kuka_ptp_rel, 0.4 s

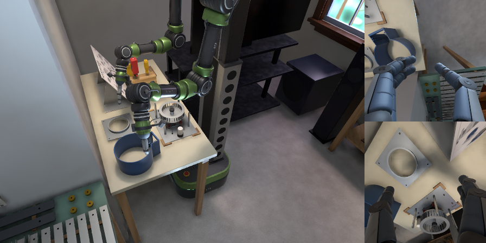R joints -14 -5 106 25 -69 139, 460 -81 993, 0 0 -100, -61 -79 0, 126, tips 0 -75 146, 12 74 147, -12 74 146. L joints 18 7 109 -33 -91 -130, 483 418 1091, 0 0 -100, 24 97 0, 38, tips 0 28 145, 12 -27 146, -12 -27 147. Torso joints 823. Base. Camera 604 1048 1867, -29 -64 -71, -91 41 1

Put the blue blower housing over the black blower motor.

R: PTP_REL {A1 -9.39, A2 5.39, A3 -6.08, A4 -4.78, A5 3.76, A6 8.13}
L: PTP_REL {A1 0.04, A2 -0.07, A3 0.13, A4 0.03, A5 -0.01, A6 -0.04}
L: GRIP(38.4)
